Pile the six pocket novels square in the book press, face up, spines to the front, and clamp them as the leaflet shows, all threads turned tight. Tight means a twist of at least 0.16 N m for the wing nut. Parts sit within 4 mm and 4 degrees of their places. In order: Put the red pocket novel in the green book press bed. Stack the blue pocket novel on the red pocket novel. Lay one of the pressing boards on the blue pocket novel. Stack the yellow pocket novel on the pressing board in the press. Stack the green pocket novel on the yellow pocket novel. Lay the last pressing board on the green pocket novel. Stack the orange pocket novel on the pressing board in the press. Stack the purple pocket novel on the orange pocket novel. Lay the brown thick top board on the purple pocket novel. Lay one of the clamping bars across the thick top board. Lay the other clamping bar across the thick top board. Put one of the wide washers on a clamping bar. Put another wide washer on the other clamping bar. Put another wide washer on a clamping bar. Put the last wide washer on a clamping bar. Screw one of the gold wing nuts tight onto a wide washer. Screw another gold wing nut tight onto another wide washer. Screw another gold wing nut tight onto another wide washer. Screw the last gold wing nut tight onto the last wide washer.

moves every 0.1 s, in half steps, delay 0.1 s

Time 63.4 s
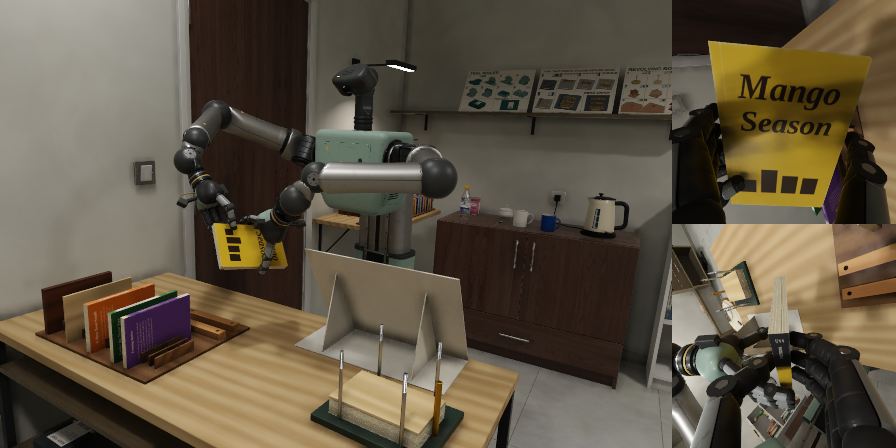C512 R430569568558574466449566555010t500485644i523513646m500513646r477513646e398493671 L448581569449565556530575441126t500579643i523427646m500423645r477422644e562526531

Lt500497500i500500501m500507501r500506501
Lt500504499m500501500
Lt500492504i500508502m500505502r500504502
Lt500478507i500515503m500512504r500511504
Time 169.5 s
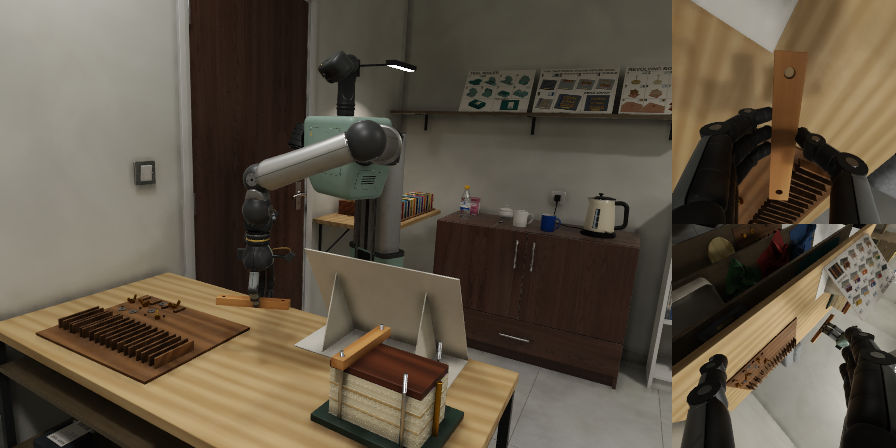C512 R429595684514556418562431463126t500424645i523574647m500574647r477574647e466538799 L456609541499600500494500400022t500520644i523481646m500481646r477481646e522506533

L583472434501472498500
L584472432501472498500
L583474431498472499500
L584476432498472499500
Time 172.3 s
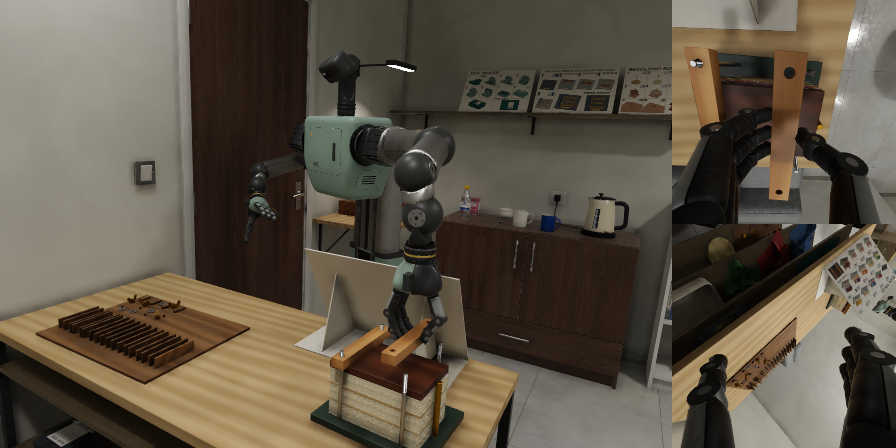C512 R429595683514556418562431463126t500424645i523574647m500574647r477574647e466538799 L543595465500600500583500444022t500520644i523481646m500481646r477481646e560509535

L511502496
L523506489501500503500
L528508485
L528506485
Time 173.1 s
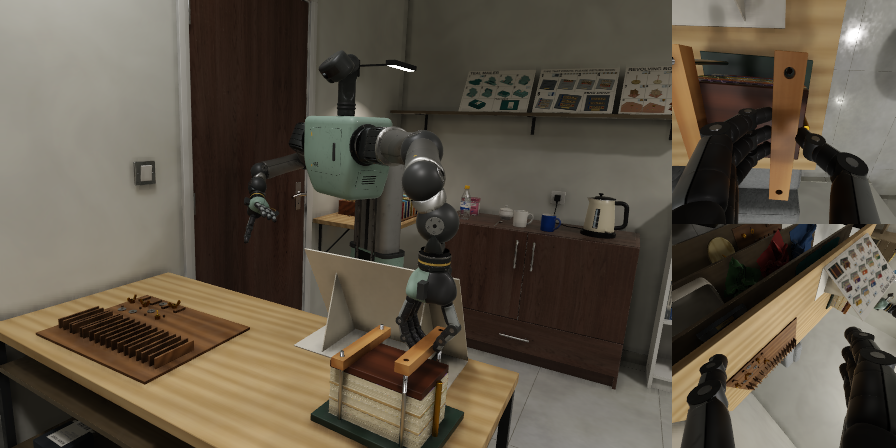C512 R429595683514556418562431463126t500424645i523574647m500574647r477574647e466538799 L548597461499600501583501444022t500520644i523481646m500481646r477481646e552511533

L503510504
L501508503
L499504502
hold
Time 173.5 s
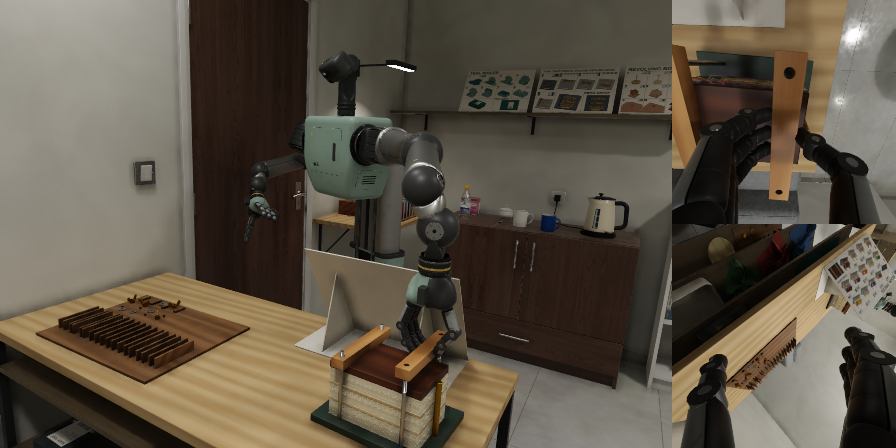C512 R430595683514556418562431463126t500424645i523574647m500574647r477574647e466538799 L548600461499600501583501444022t500520644i523481646m500481646r477481646e552512533

hold
hold
hold
L500508504499500502500
L500520504
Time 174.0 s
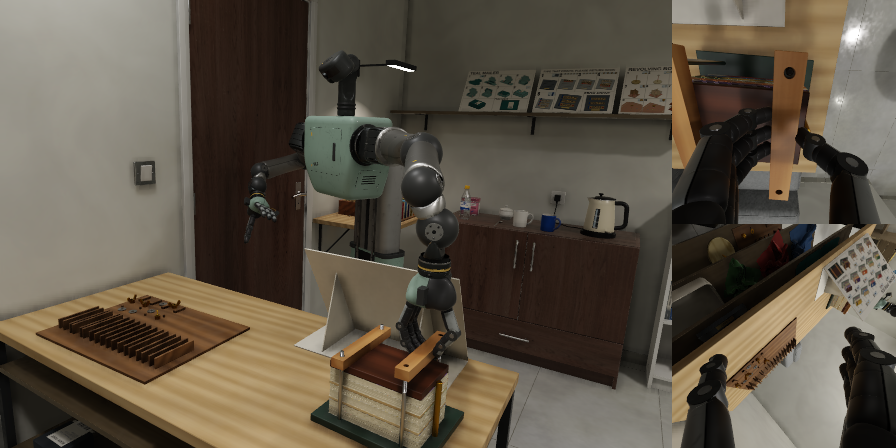C512 R430595683514556418562431463126t500424645i523574647m500574647r477574647e466538799 L548600461499600501583501444022t500520644i523481646m500481646r477481646e552513533

L503526504502502501500
L501524503
L499512502
L499502502t500481492i500512496m500513495r500512496
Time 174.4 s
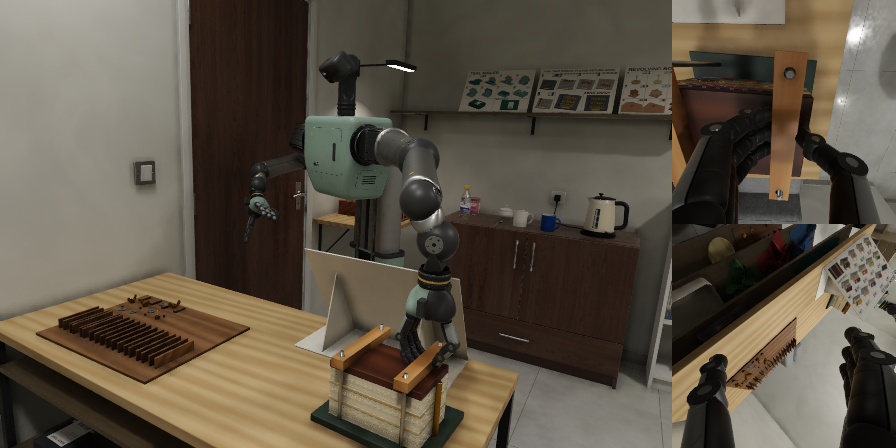C512 R429595683514556418562431463126t500424645i523574647m500574647r477574647e466538799 L548606461498600502582502443022t500520644i523481646m500481646r477481646e551516533

Lt500493498i500504499m500504499r500504499
Lt500501500i500499500m500499500r500499500
hold
Li500499500m500499500r500499500
Lt500500499i500499500m500499500r500499500
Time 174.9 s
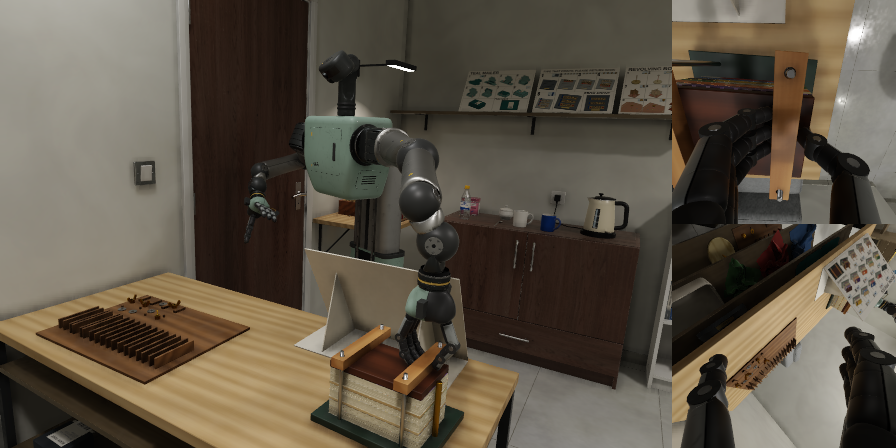C512 R430595683514556418562431463126t500424645i523574647m500574647r477574647e466538799 L548606461498600501582502443026t500523645i523479646m500479647r477479647e550516533

Lt500502500i500497500m500497500r500497500
Lt500504500i500496500m500496500r500495500
Lt500504500r500497500
Lt500503500m500497500r500497500
L501492503
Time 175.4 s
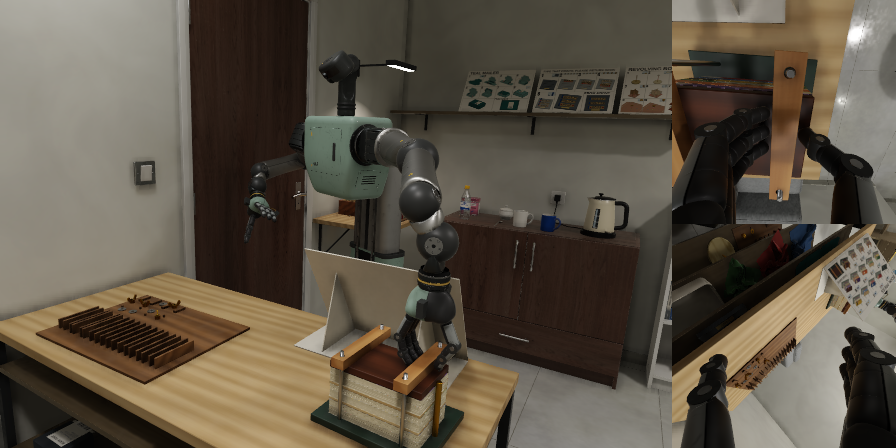C512 R430595683514556418562431463126t500424645i523574647m500574647r477574647e466538799 L548606461498600501582502443033t500526644i523475647m500475647r477475647e550516533

L501472503i500499500
L501450503
L500442504
L500444504
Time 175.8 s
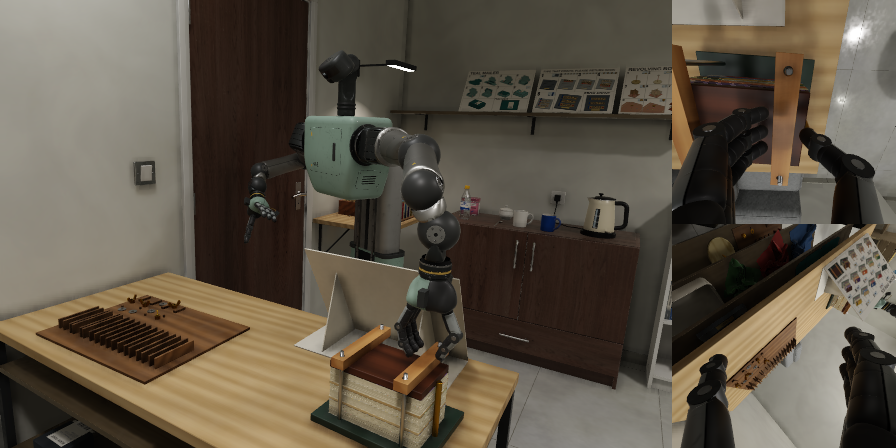C512 R430595683514556418562431463126t500424645i523574647m500574647r477574647e466538799 L548600461498600501582502443035t500527644i523474647m500474647r477474647e551514533

L500464504t500501501
hold
hold
hold
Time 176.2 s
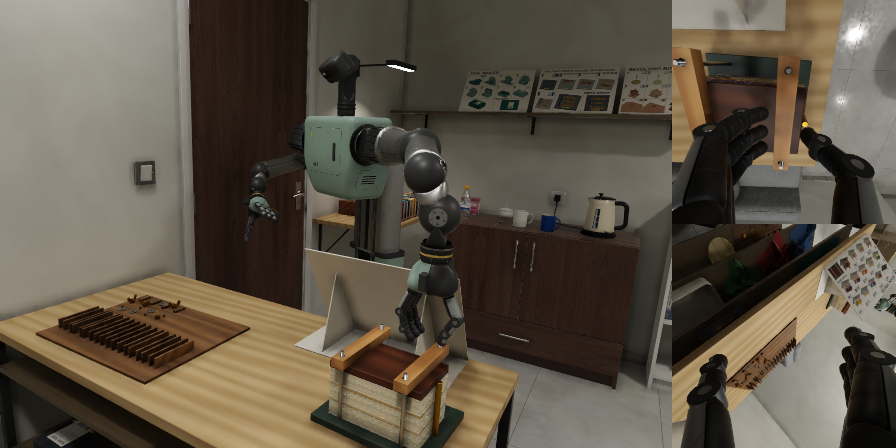C512 R430595683514556418562431463126t500424645i523574647m500574647r477574647e466538799 L548594461498600501582502443036t500528645i523474647m500474647r477474647e551510533

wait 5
Lt500502501i500496501m500497501r500496501
Lt500514503i500483503m500486503r500483502
Lt500527504i500456501m500469503r500451498
Lt500539501i500433486m500462500r500436488
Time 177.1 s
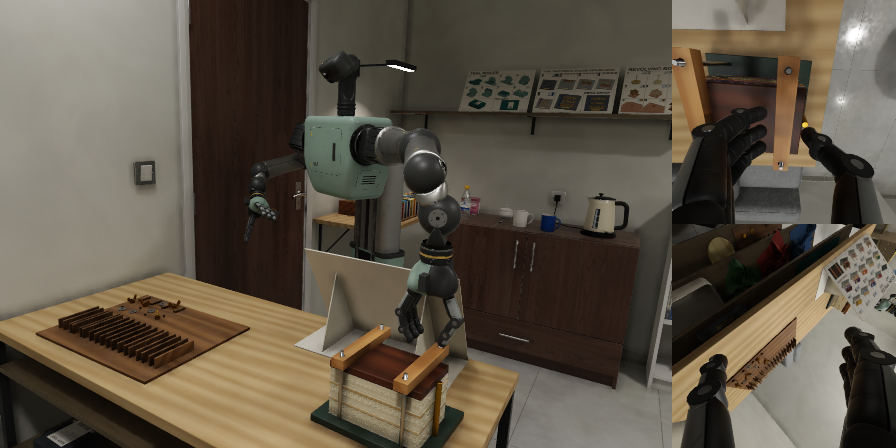C512 R430595683514556418562431463126t500424645i523574647m500574647r477574647e466538799 L548594461498600501582502443042t500530646i523470648m500471648r477470648e551510533

Lt500536498i500447485m500464497r500446484
Lt500525496i500469486r500470487
Lt500515496i500487491r500486491
Lt500509497i500490493r500491493
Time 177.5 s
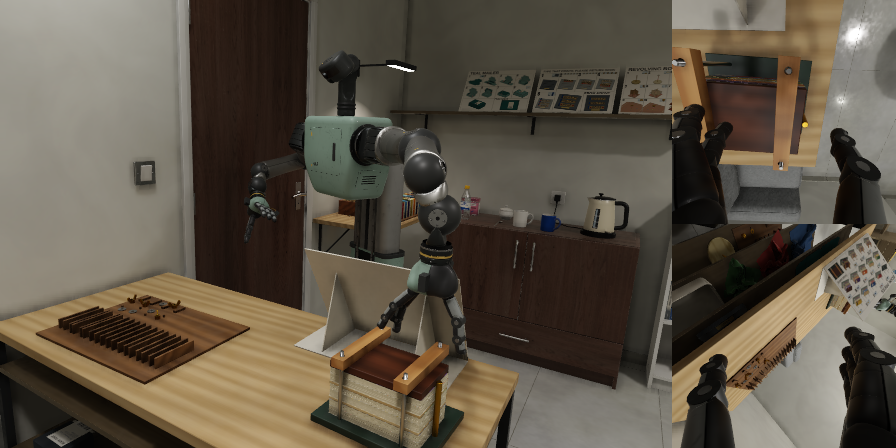C512 R430595683514556418562431463126t500424645i523574647m500574647r477574647e466538799 L548594461498600501582502443121t500568648i523408637m500430648r477407637e551510533

Lt500505498i500492494r500494495
Lr500496496 B502497495
Li500498498 B507489481
Lr500498498 B513478464
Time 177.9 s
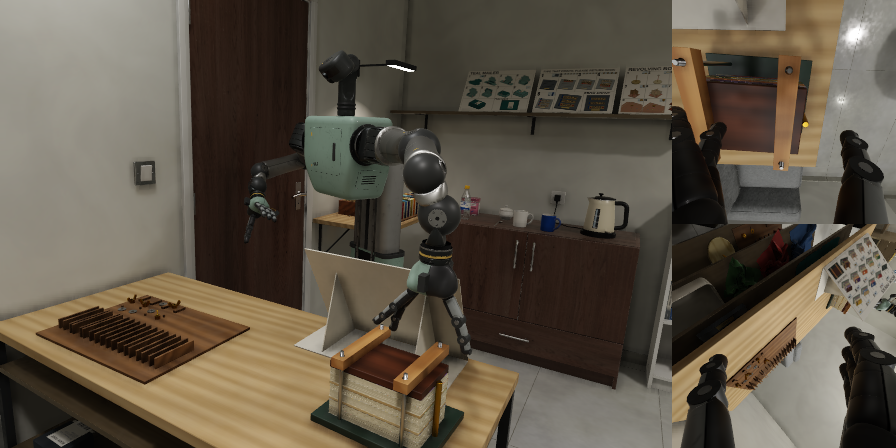C512 R429595684514556418562431463126t500424645i523574647m500574647r477574647e466538800 L547594461498600501582503443126t500575645i523398630m500426647r477400631e550510533

L489492508 B517470452
Li500498498 B517470450
Li500497497 B515475458
B509485475
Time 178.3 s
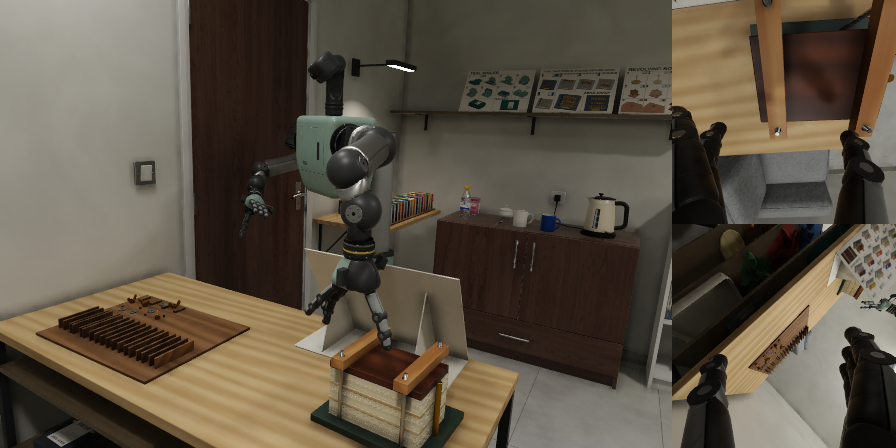C512 R418596702503556417557431455126t500424645i523574647m500574647r477574647e471538811 L506593466498600502574502433126t500575645i523400631m500426647r477398629e521510536

hold
hold
hold
hold
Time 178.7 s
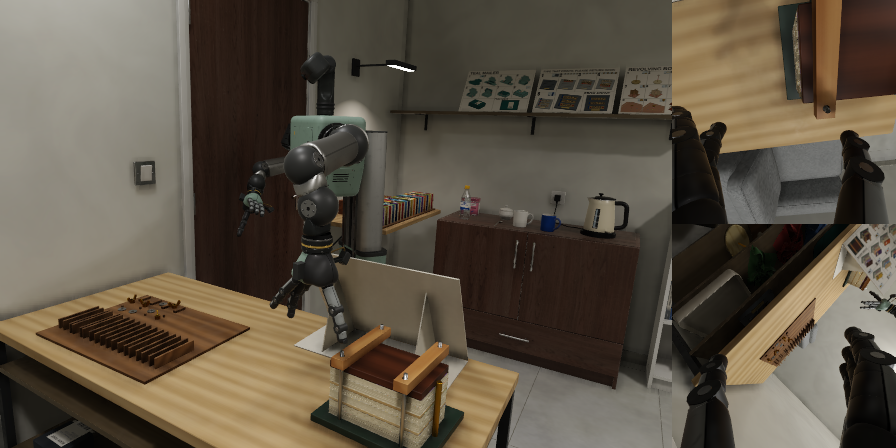C512 R417595708500556417555431453126t500424645i523574647m500574647r477574647e473538815 L495594468498600501571502430126t500576645i523400631m500426647r477398629e510510538

L490494506
hold
hold
hold
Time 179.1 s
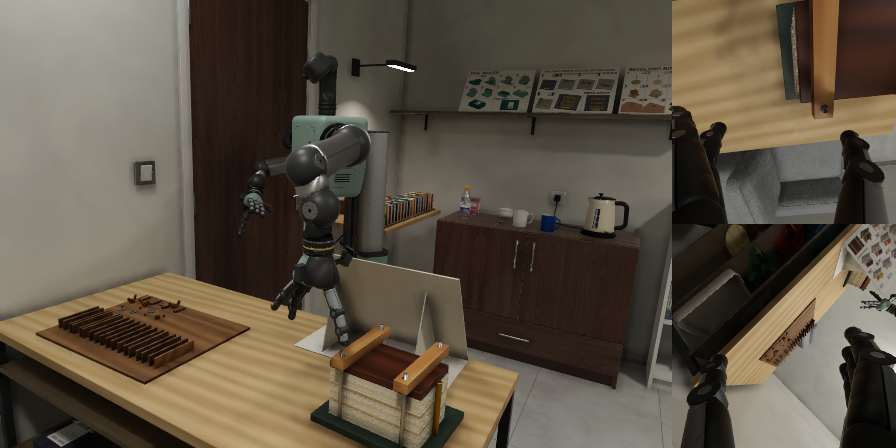C512 R416595708500556417555431453126t500424645i523574647m500574647r477574647e472538815 L494594468498600502571502429126t500576645i523400631m500426647r477398629e510510538

hold
hold
L478504523500510500500t500497500i500498498m500503500
L456506545500520500500t500494502i500499499m500510503r500501501
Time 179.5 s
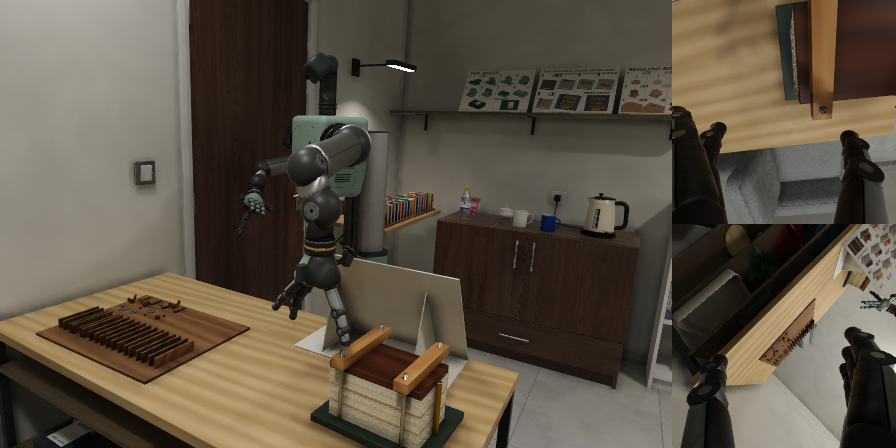C512 R417595707499556417555431453126t500424645i523574647m500574647r477574647e473538815 L495594468498600502571503430126t500576645i523400631m500426647r477398629e510510538

L441506558498528499500t500499500i500498498m500501500r500499500
L433508565498532499500t500497500m500501499
L428512570500534500500t500497499i500497497m500500498
L426512569500534500500t500495499m500503499
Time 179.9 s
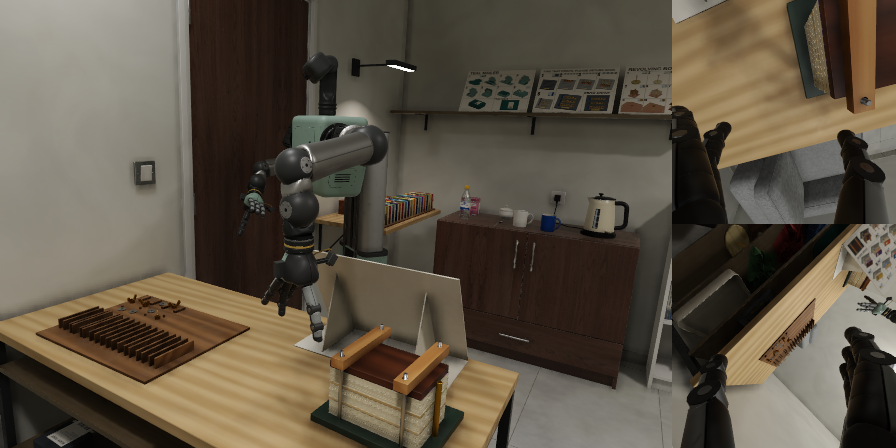C512 R417595707499556417555431453126t500424645i523574647m500574647r477574647e473538815 L483596479500600501556501417124t500572646i523401632m500431648r477397629e521509538

L426512569499534502500m500503499
L428514570499534502500t500496500m500504500
L430514570500534500500t500497500m500504500
L428512570500534500500t500496500m500506500e465490499
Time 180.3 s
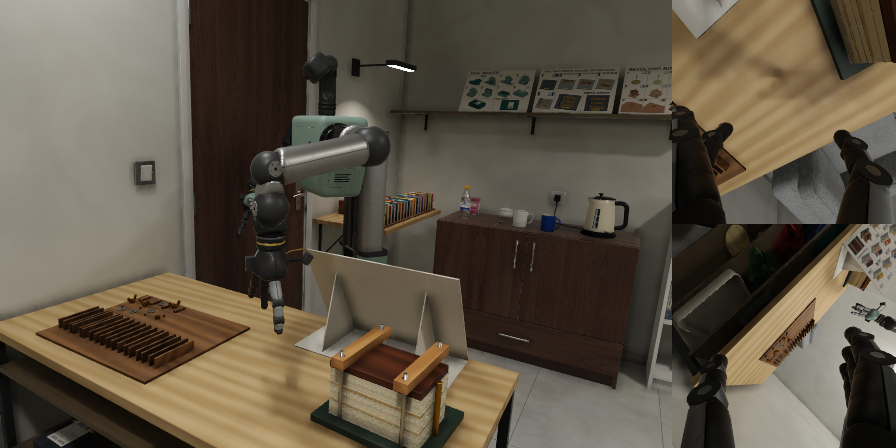C512 R416595707500556417555431453126t500424645i523574647m500574647r477574647e472538815 L467599494500600500533500406115t500567645i523401632m500434647r477398630e522510538

L427514567502534501500t500493500
L428514565502534501500t500491500m500505500
L429516568500534500500t500491500m500505500
L431514569499534502500t500492500m500506500r500499499
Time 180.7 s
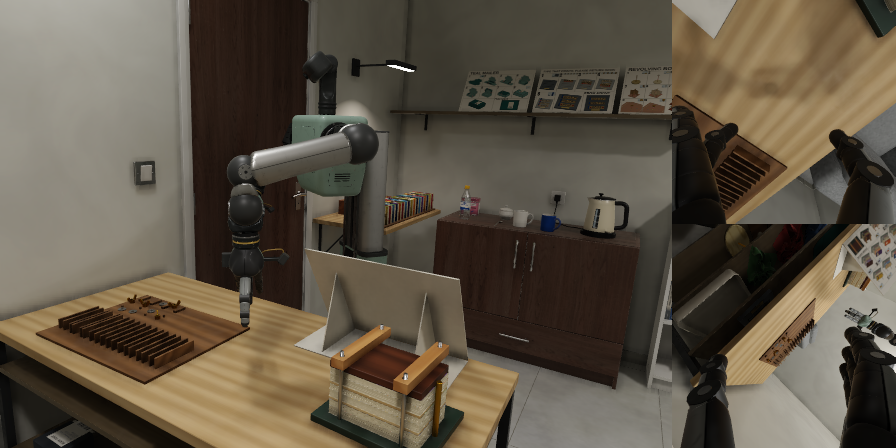C512 R416595707499556417555431453126t500424645i523574647m500574647r477574647e472538815 L451603509500600500508500400103t500561645i523401632m500440647r477398630e514509538

L429514568501534503500t500493500
L427516567502534501500t500494500m500506500e438496503
L428516565500534500500t500494500m500505500e432494507
L427516567500534500500t500494500m500506500e430498511
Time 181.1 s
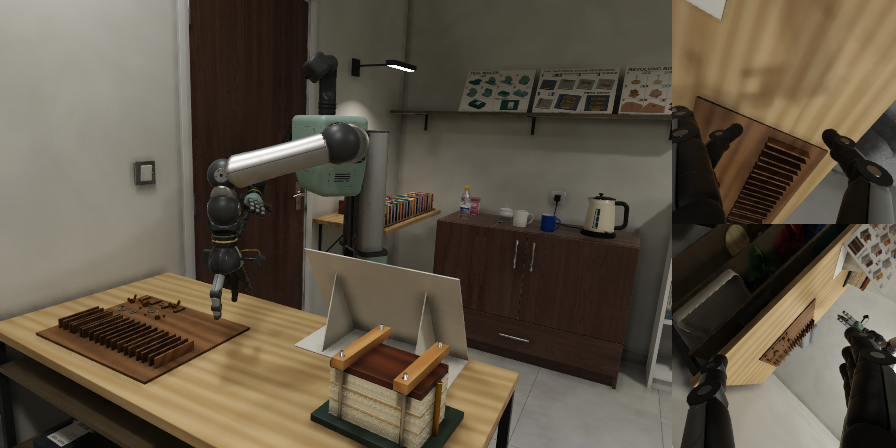C512 R417595707499556417555431453126t500424645i523574647m500574647r477574647e472538815 L435607524500600500482500402089t500553645i523401632m500446647r477399630e502509538

L432518567500534500500t500493499m500505500e431502513
L432516567500534500500t500493497m500506500
L430516566502532501500t500493495m500505500
L428518565502532501500t500494493m500506497
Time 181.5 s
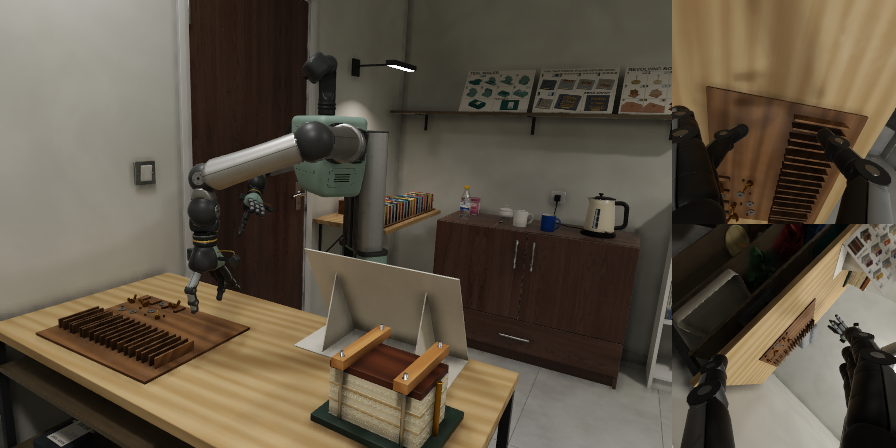C512 R416595708500556417555431453126t500424645i523574647m500574647r477574647e473538815 L420611538501600500457500410076t500546645i523401632m500452647r477399631e487509541

L428518565499534502500t500494492m500505496
L428518565499534502500t500495492m500506493
L430518566500532500500m500505493
L430518566500534500500m500505492e419506547
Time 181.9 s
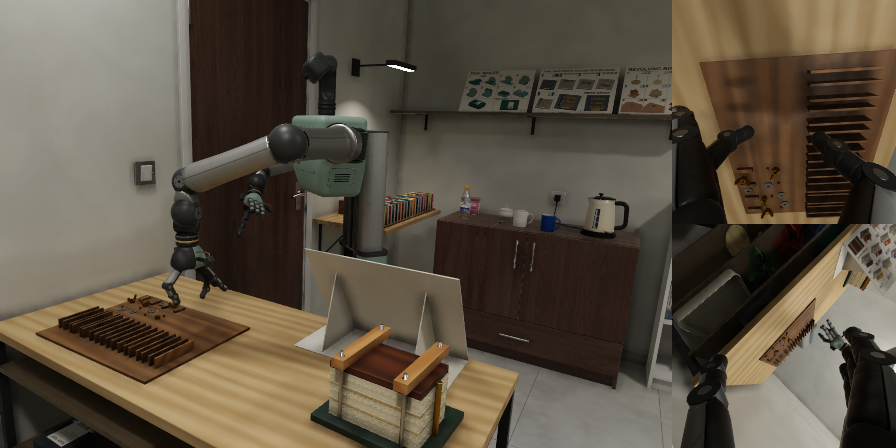C512 R416595708500556417555431453126t500424645i523574647m500574647r477574647e473538815 L404615553500600500436500423061t500539637i523401632m500460643r477399631e470511548

L432520567500534500500m500504493
L431518564499532502500t500498497m500504493
L431520564501534503500t500495496m500504495
L431520564502534501500t500492496m500505497
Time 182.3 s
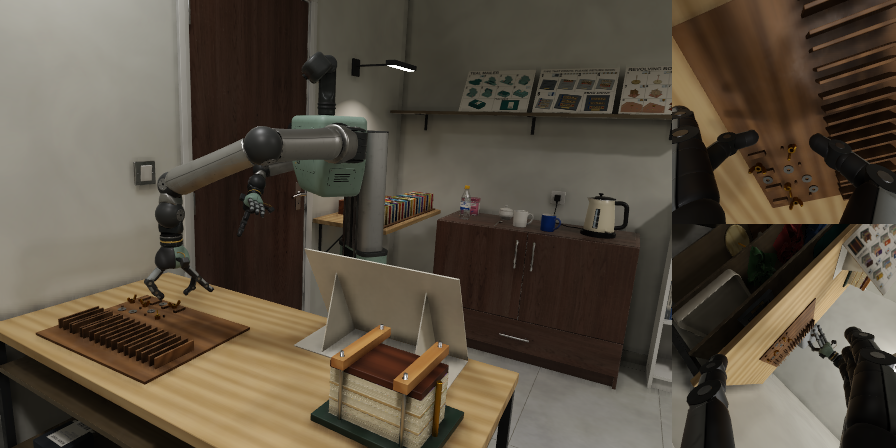C512 R416595708500556417555431453126t500424645i523574647m500574647r477574647e473538815 L388620568500600500419500442052t500536632i523401632m500466633r477399631e454513560

L431522564500532500500t500492498m500505499
L430520566499532502500t500493500m500505500
L433522565499532502500t500494501m500505500
L436526558499530502500t500494501m500505500
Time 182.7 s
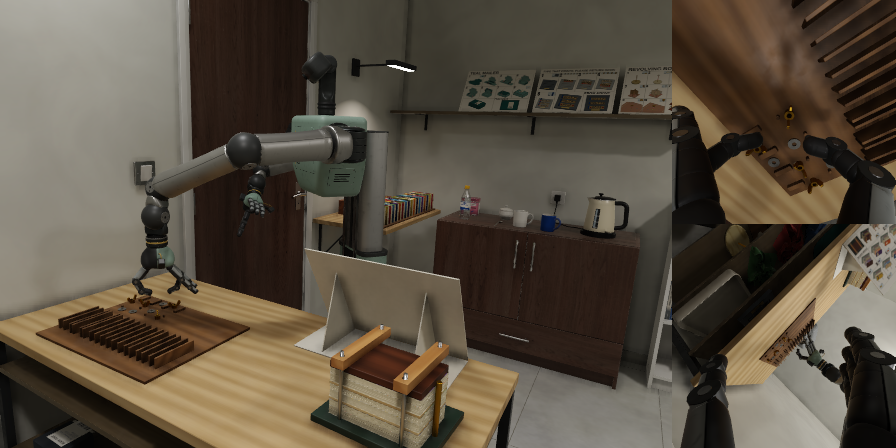C512 R416595708500556417555431453126t500424645i523574647m500574647r477574647e473538815 L373625582500600500407500464038t500528628i523401632m500472631r477399631e439518577

L457538539499522502500t500497500m500505500
L480544519499512502500t500498500m500505500
L495530506t500499500m500504500
Lt500502499m500502499
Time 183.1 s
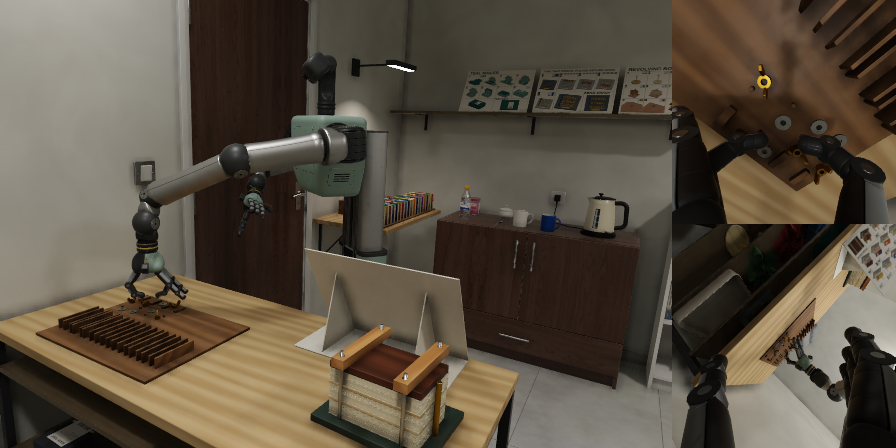C512 R416595708500556417555431453126t500424645i523574647m500574647r477574647e473538815 L363633592500600500402500480028t500523629i523401632m500477631r477399631e431527595

Lt500496497i500498499m500511495r500501501
Lt500499500i500496497m500501500r500499499
Lt500497499i500497498m500505498
Lt500500501i500497498m500496502r500498498
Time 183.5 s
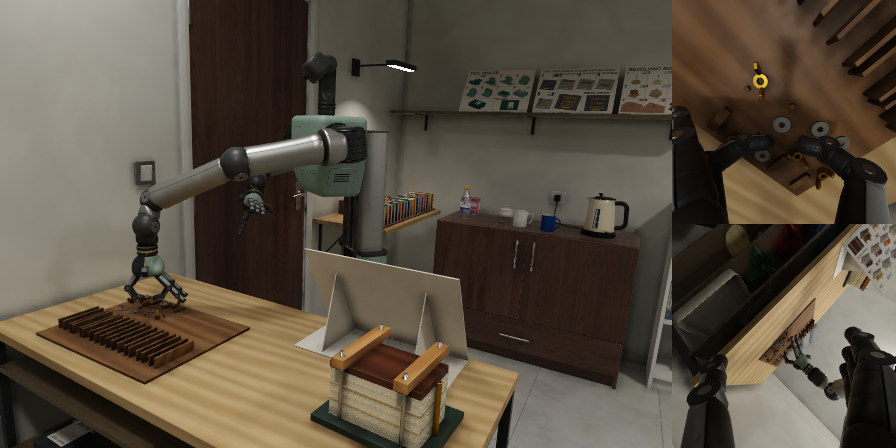C512 R416595708500556417555431453126t500424645i523574647m500574647r477574647e473538815 L363634592500600500402500480020t500522628i523400631m500484628r477399631e431528596

L504500495m500497502
L505500494r500497497
L506500496m500498501
hold
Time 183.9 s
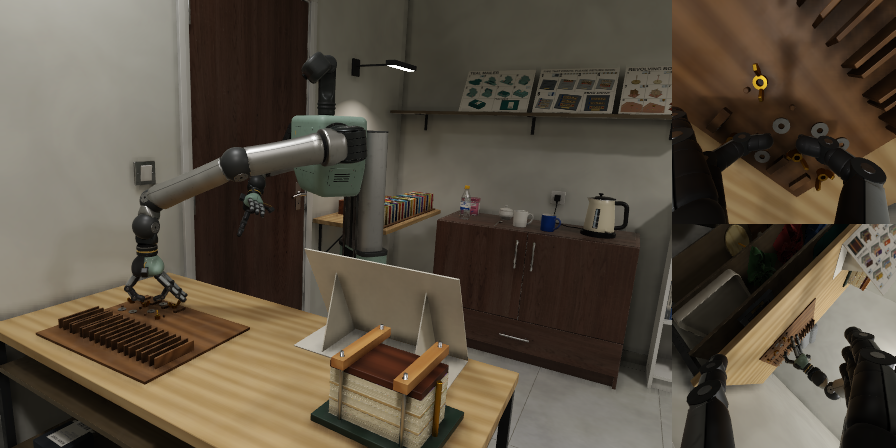C512 R416595708500556417555431453126t500424645i523574647m500574647r477574647e473538815 L363634591500600500402500480023t500521629i523398630m500481630r477400631e431529596

hold
L505514503
L506530505501500498500
L505534507
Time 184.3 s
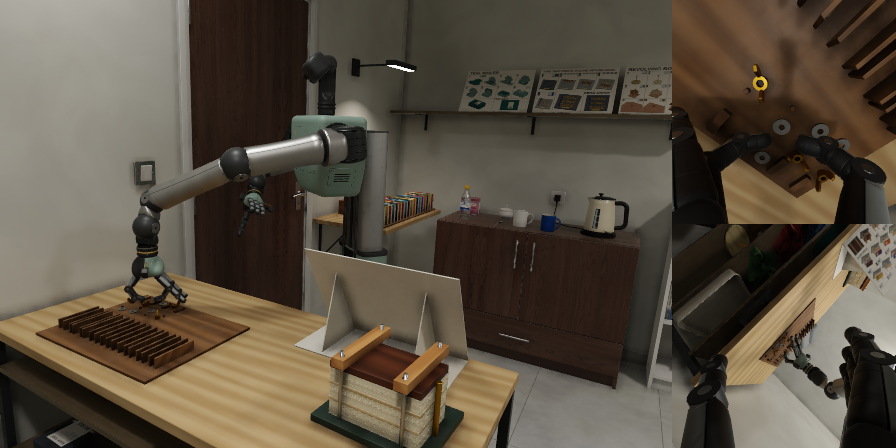C512 R416595708500556417555431453126t500424645i523574647m500574647r477574647e473538815 L363636592500600500402500480024t500521629i523398630m500480631r477399631e431529596

L504526506
L505520503
L504514500
L503506499
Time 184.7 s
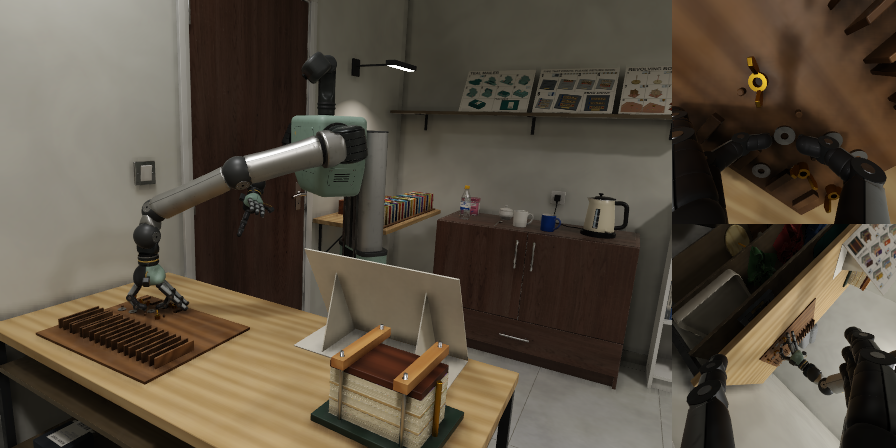C512 R416595708500556417555431453126t500424645i523574647m500574647r477574647e473538815 L363642593501600500402501480024t500521629i523398630m500480631r477399631e431536602

hold
hold
hold
L504500500
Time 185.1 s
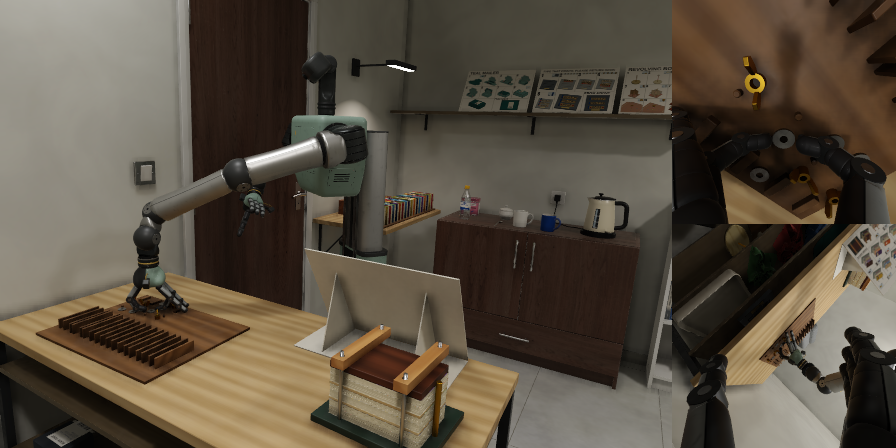C512 R416595708500556417555431453126t500424645i523574647m500574647r477574647e473538815 L363643593501600500402501480024t500521629i523398630m500480631r477399631e431537604

L505502498
Lr500498498
hold
hold
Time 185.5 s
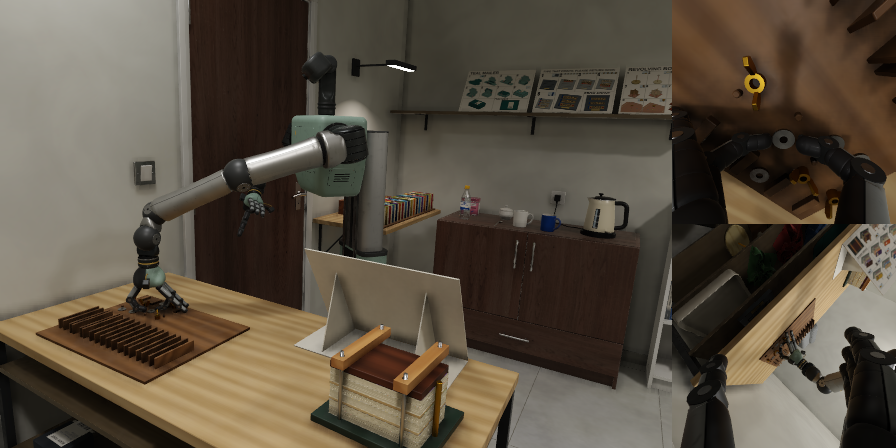C512 R416595708500556417555431453126t500424645i523574647m500574647r477574647e473538815 L363643593501600500402501480023t500521628i523398630m500480630r477399631e431538604

Lt500497501m500503501
Lt500495501m500504501
hold
Lm500505500
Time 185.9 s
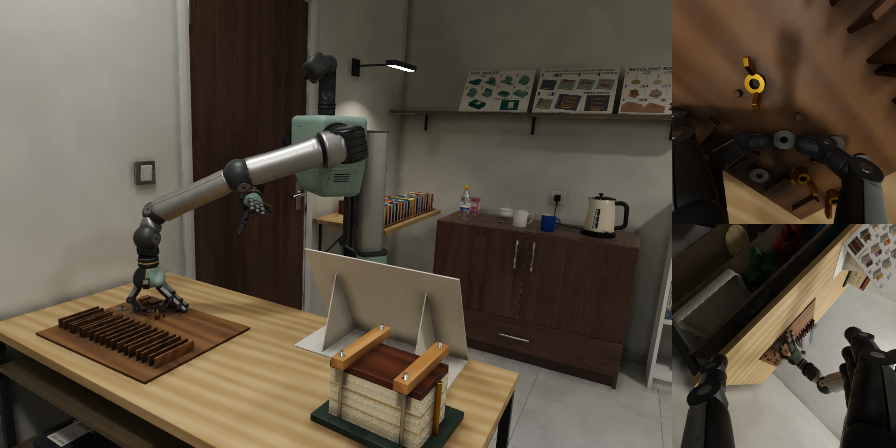C512 R416595708500556417555431453126t500424645i523574647m500574647r477574647e473538815 L363643593501600500402501480019t500519629i523398630m500483631r477400631e431538604

Lt500501500m500502499
Lt500499498i500501501m500505497r500500499
L506498501i500504503m500506497r500503502
L504488500t500497499i500506505r500504503
L503472499t500497499i500506505r500504503
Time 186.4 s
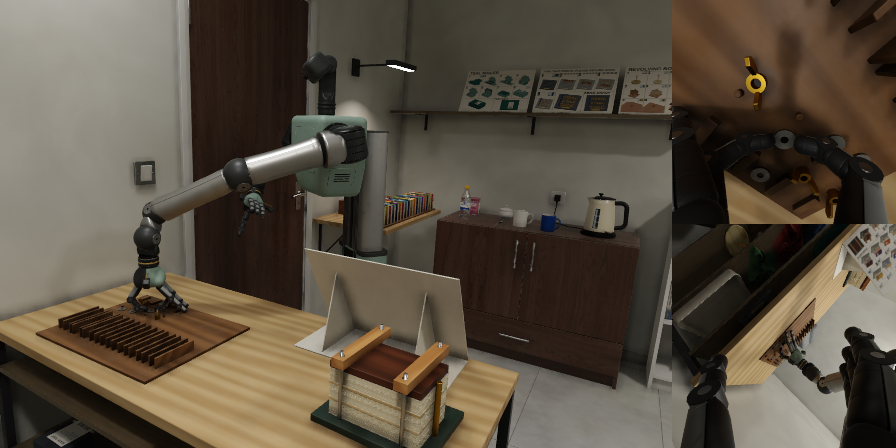C512 R416595708500556417555431453126t500424645i523574647m500574647r477574647e473538815 L363643593501600500402501480018t500519629i523401632m500484630r477403634e431537604

L504450500t500496498i500506505m500506498r500503503
L505436498i500506505r500502502
L505434498
L504450500i500504503r500502502
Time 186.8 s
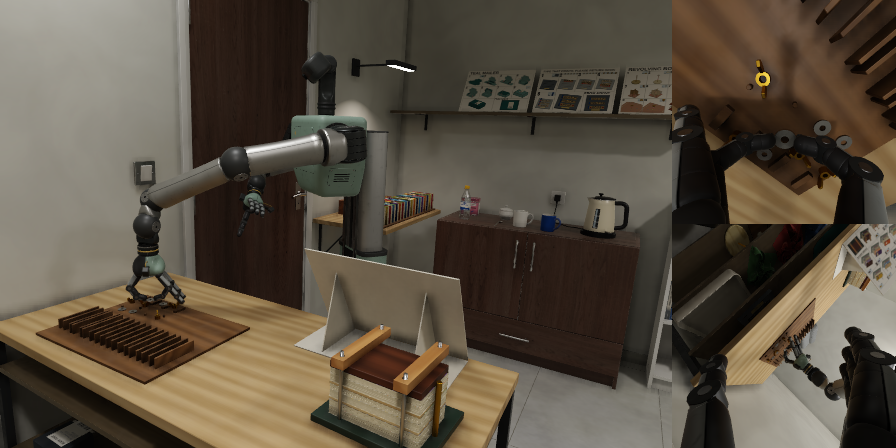C512 R416595708500556417555431453126t500424645i523574647m500574647r477574647e473538815 L363632593500600500402500480018t500519629i523408638m500484631r477408638e431528596

L502474501
hold
L503498499t500496498r500502501
Lr500503502
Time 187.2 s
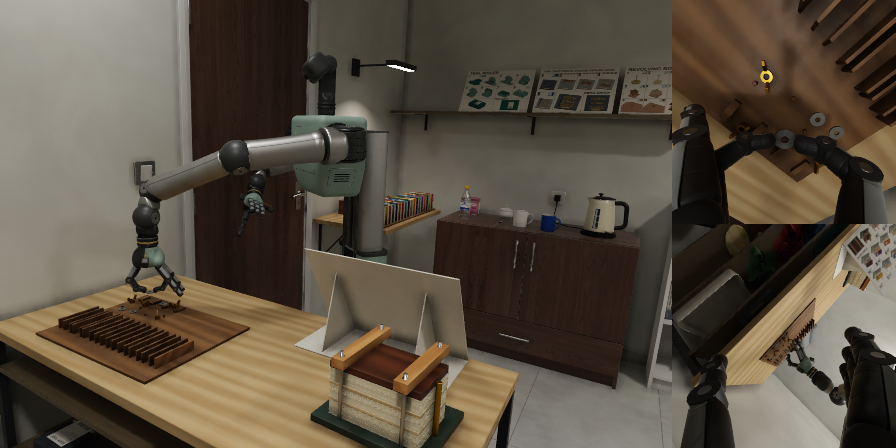C512 R416595708500556417555431453126t500424645i523574647m500574647r477574647e473538815 L363628593500600500402500480018t500519629i523410640m500484631r477411640e431523593

B497499505
L504498500i500501500r500503502 B489499519
B478497536
Lr500500499 B471496548
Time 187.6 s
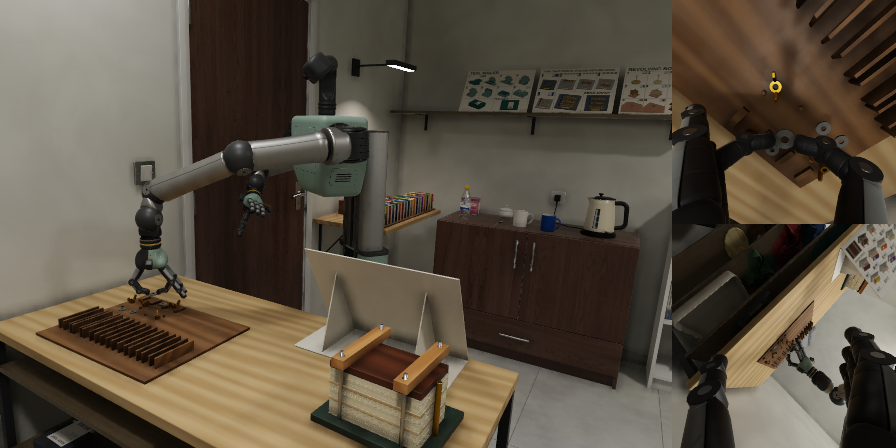C512 R417596706503556417556431455126t500424645i523574647m500574647r477574647e471538815 L369628589501600500403501476018t500519629i523412641m500484631r477414642e435523592

Li500504502r500499499 B470496549
Li500506503r500501500 B475497540
Lr500504502 B486499523
Li500505503
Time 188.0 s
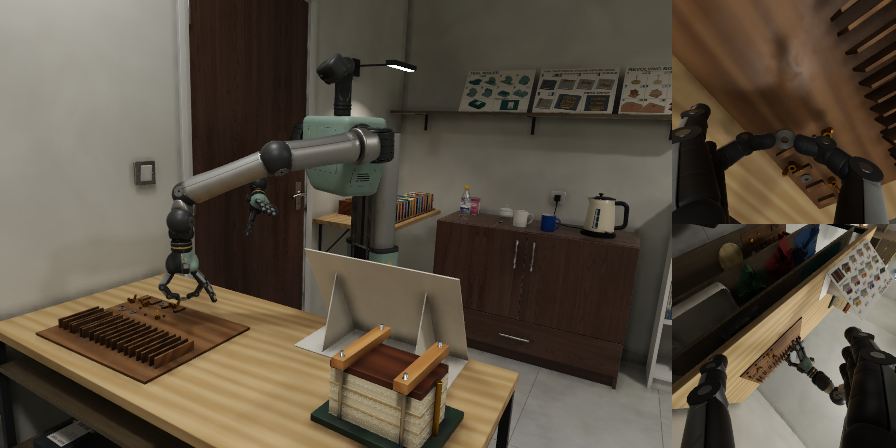C512 R427595702513556418562431463126t500424645i523574647m500574647r477574647e465538817 L394627579500600500407500464018t500519629i523416642m500484631r477415642e459523590

Li500505502r500504502
Lr500504502
hold
hold
